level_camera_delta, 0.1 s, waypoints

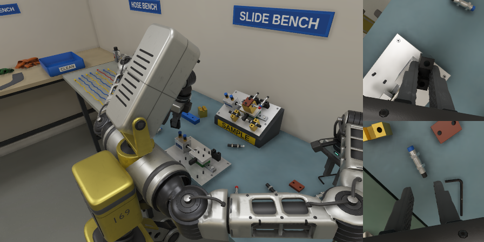R 445 573 494, 0 100 -1, -22 0 98, 30. L -56 517 772, -24 96 11, 42 0 91, 15. Base. Camera 659, -3 55 83, 100 6 0

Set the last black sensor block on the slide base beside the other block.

R500500500501500500500 L581503465499534500485 B500500500
